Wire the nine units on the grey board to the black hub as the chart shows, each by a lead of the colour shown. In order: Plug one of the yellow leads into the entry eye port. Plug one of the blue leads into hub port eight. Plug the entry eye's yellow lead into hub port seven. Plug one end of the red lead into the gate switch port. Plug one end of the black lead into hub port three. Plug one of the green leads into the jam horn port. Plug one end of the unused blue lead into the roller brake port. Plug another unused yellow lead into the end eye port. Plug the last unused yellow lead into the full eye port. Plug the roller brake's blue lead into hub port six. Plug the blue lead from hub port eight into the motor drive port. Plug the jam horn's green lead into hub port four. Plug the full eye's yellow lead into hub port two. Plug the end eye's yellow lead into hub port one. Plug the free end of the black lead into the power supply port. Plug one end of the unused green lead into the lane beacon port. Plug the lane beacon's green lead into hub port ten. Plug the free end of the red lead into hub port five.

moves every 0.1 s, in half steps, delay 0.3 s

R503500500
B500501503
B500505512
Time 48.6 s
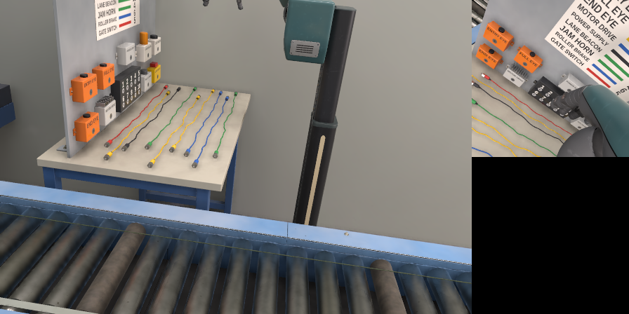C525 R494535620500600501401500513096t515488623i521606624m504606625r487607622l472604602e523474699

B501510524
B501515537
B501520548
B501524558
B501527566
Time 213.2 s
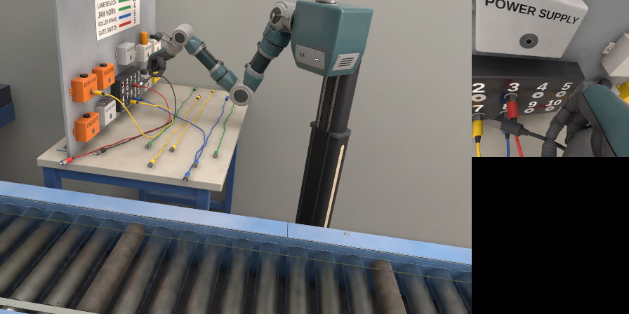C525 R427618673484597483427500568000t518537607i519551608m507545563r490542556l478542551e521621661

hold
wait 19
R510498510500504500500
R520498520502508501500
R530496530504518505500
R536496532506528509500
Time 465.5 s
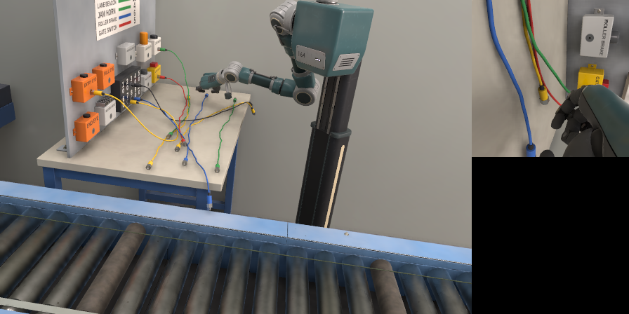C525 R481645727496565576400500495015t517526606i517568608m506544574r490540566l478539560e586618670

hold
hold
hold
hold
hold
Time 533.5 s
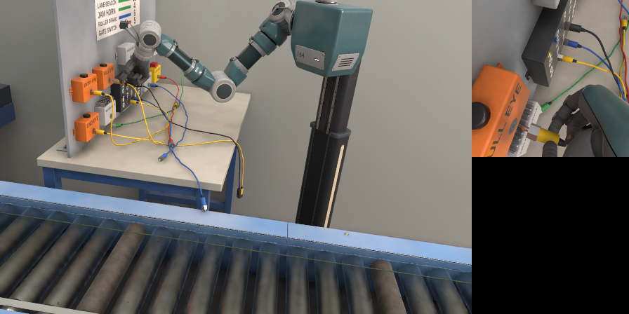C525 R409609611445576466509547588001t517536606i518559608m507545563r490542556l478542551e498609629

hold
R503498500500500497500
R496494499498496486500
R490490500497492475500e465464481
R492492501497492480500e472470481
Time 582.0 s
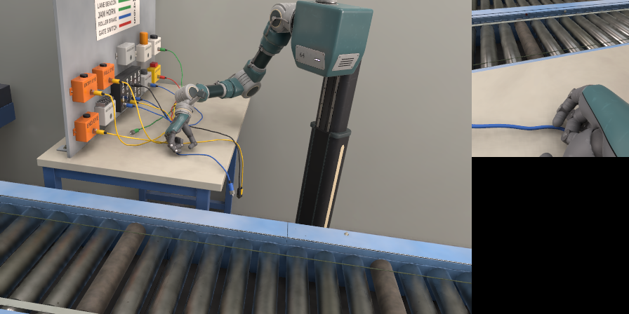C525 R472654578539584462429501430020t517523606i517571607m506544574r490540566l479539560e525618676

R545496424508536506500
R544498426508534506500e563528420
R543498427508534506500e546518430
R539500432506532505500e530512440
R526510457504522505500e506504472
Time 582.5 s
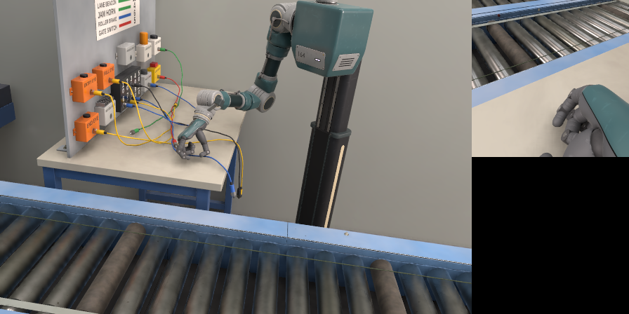C525 R483653558523587457411501455020t517523606i517571607m506544574r490540566l478539560e542628657

R512522484e482498507
R502524501e474496521
R502516501e479496514
R503508500e488496509
hold
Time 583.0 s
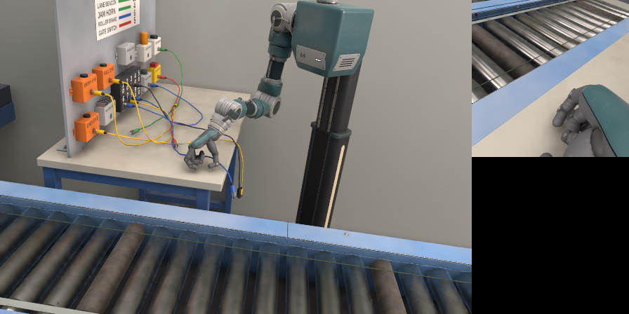C525 R488657549514589456405500469020t517523606i517571607m506544574r490540566l478539560e543629651

R503500500
hold
hold
hold
hold
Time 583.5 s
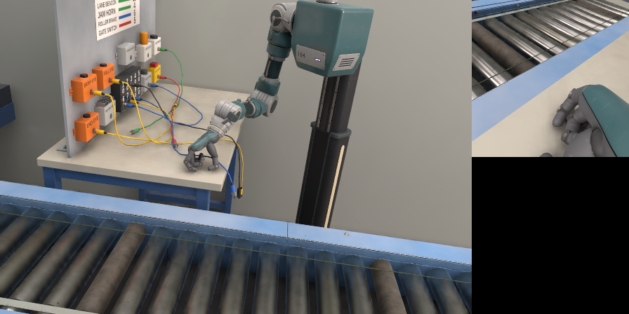C525 R488658549514589456405500469020t517523606i517571607m506544574r490540566l478539560e542628652

hold
hold
hold
hold
hold
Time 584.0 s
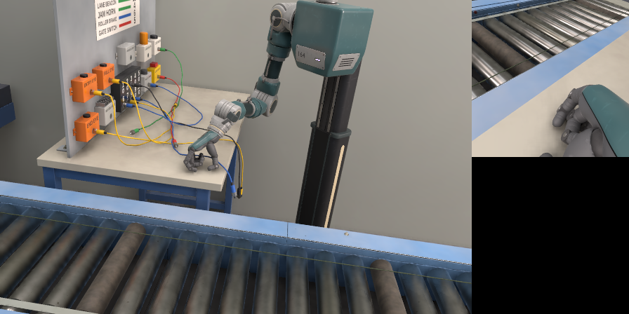C525 R488658549514589456405500469020t517523606i517571607m506544574r490540566l478539560e542628652

hold
hold
hold
hold
hold
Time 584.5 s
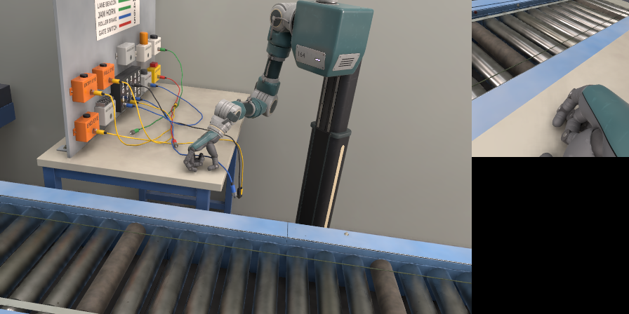C525 R488658549514589456405500469020t517523606i517571607m506544574r490540566l478539560e542628652

hold
hold
R504484501500498500500t500502500i500499500
R506468502502494501500t501508498i501493498m500500499r500500499l500500499
R509462504503484502500t500502500i500498500m500500501r500500499l501500500
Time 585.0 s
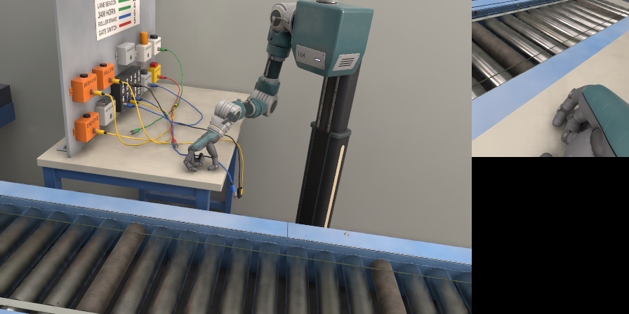C525 R488658549514589456405500469020t517523606i517571607m506544574r490540566l478539560e542628652

R514468505505472504500t501506498i501494498m500500499
R515472507506466505500t502515495i503486494m500500497r500500498l500500498
R518474509506466505500t500499500i500498500m500500499r500500501l500500501
R523476510505466504500t500494502i499505503m500500501r500500501l500500501
R526478512505466504500t499490504
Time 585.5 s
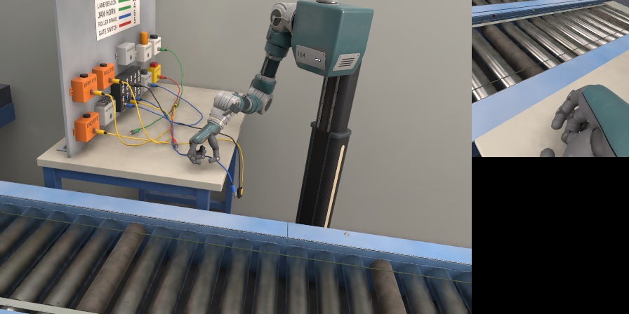C525 R490650551519591462412499453006t518532604i518563605m506543573r490540565l479539559e534626656

R530480513505464504500i499505502
R535484517505464504500m500500501
R540486520505466504500
R546490522506468502500
R543494520504472501500
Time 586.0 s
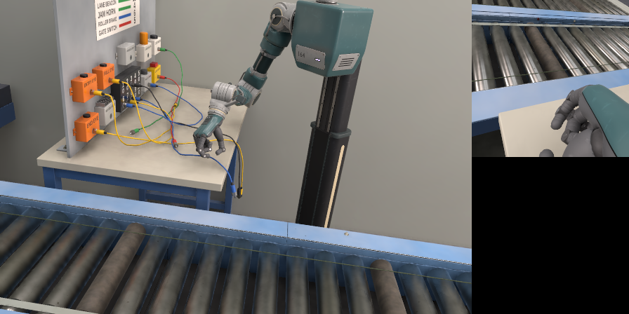C525 R497645555525593473431498428015t517526607i517568608m506543574r490540566l479539560e523621663

R532498517503478500500
R518498509
hold
R503500500500500500500
hold
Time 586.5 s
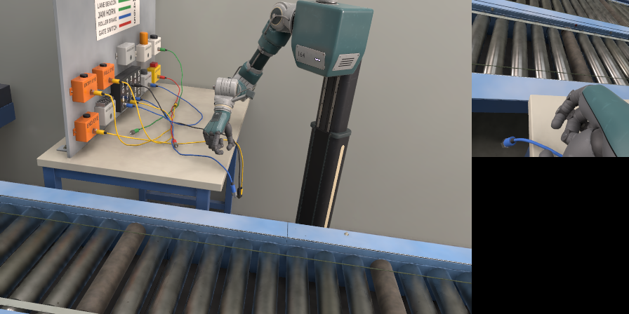C525 R506644560529594482447500415015t517526607i517568608m506543574r490540566l479539560e519618668

R503500500
R506500495504500495500
R512496491508500486500
R519488485513500477500
R526476482518500473500
R537460475520496480500
R542454472523492493500
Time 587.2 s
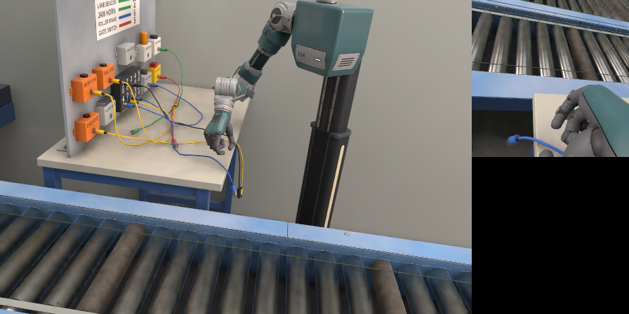C525 R507643559535593486448507415015t517526607i517568608m506543574r490540566l479539560e517619664

R538474474520490510500
R530502477515488524500
R524520485509488532500
R518528489503488535500
R516534492502488537500
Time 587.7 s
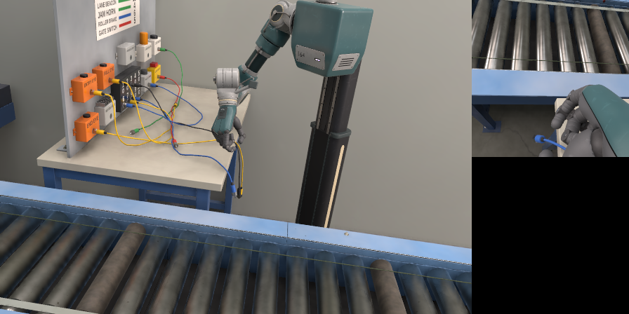C525 R516636553541591504452525416015t517526607i517568608m506543574r490540566l479539560e511619648

R514536491503488535500
R514536491503490535500
R513536493501492536500
R514536495501492536500
R511536496501492536500
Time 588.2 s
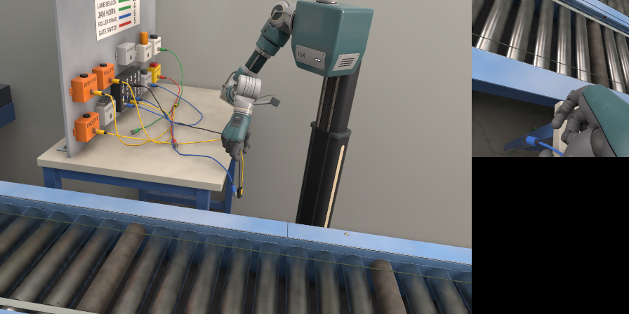C525 R519644551510599511456514412015t517526607i517568608m506543574r490540566l479539560e513620645

R509534494502492537500
R509532494502492537500
R511530496502492537500
R511530496501492536500
R511528496501494536500e508504489
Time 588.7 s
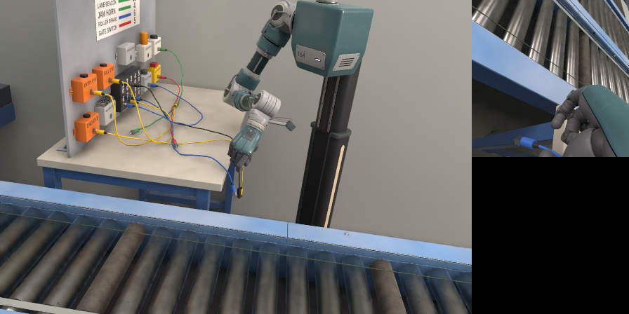C525 R520654549477597512459501409015t517526607i517568608m506543574r490540566l479539560e516621644

R508526496502494537500
R505524496501494538500
R508522496501494538500
R508520496501494536500
R505520496502496534500
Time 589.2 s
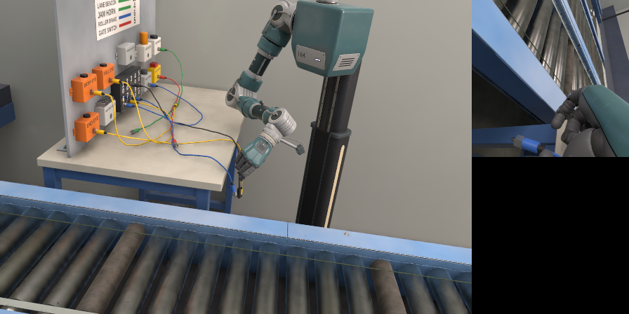C525 R520661548447584511467491406015t517526607i517568608m506543574r490540566l479539560e519623641

R504522495501498526500
R502522494501498516500
R501514496500498507500
hold
R503500500
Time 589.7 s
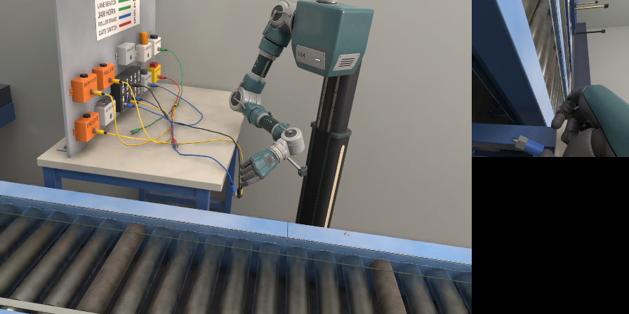C525 R520666547425566509474483405015t517526607i517568608m506543574r490540566l479539560e523624638

hold
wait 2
R493506502
R482512504503500500500
R475516506
R476516505501500498500
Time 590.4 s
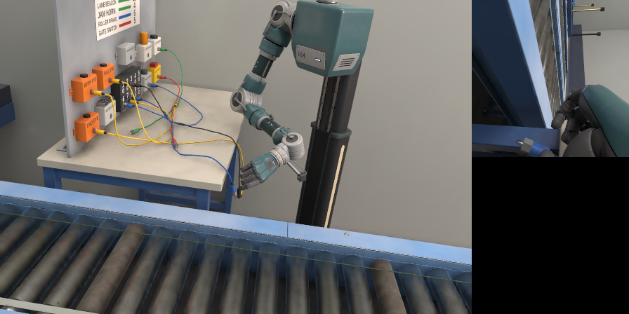C525 R520667547424564508475482405015t517526607i517568608m506543574r490540566l479539560e523624638

R478514506
R482508504
R486506502
R492504501
hold
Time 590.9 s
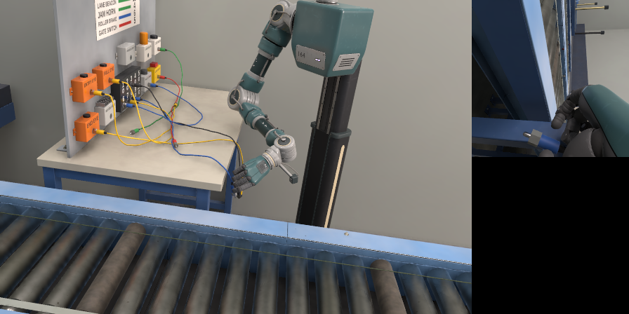C525 R513671548425565509475484405015t517526607i517568608m506543574r490540566l479539560e520623640

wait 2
Rt500505500i500495500
R500500500
Ri500495500
Ri501495500
Rt500499500i501495500
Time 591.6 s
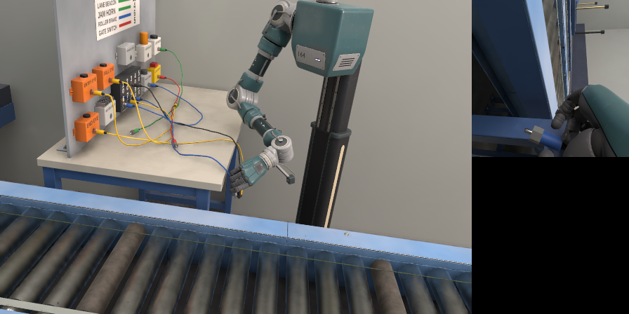C525 R512671548425565509475483405012t517528607i517566608m506543574r490540566l479539560e519623640

Rt500496500i501495500
Ri500495500
Ri500495500
Ri500495500
Ri501495500
